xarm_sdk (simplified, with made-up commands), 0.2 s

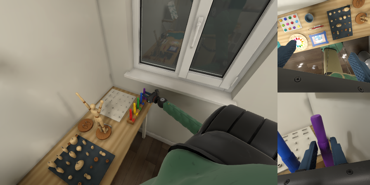R 723 -563 888, 98 16 -14, 16 -99 0, 28. L 562 308 1551, 0 0 -100, 0 -100 0, 110. Base. Head -37 43. Camera 125 -50 1652, 58 -43 -69, -60 -80 0
right.set_servo_cartesian([723.4, -563.4, 887.6, -179.2, -81.8, 8.2])
right.set_gripper_position(215)
left.set_servo_cartesian([562.1, 308.1, 1551.2, -180.0, 0.1, 0.0])
left.set_gripper_position(850)
base.move(0.0, 0.0, 0.0)
head.move(-36.6, 43.5)

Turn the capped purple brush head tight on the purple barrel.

right.set_servo_cartesian([723.9, -563.6, 888.3, -179.1, -81.8, 20.2])
left.set_servo_cartesian([562.4, 309.1, 1550.9, -180.0, 0.1, 0.0])
